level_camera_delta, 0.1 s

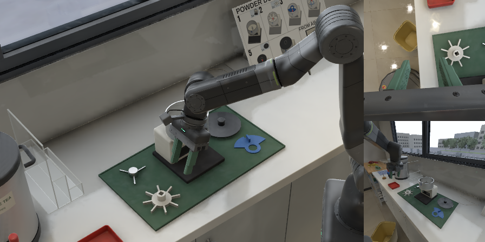R -44 1131 1164, -26 93 -24, -59 5 81, 50. Camera 1367, -2 64 76, 100 4 0

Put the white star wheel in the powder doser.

R472527537501520505500
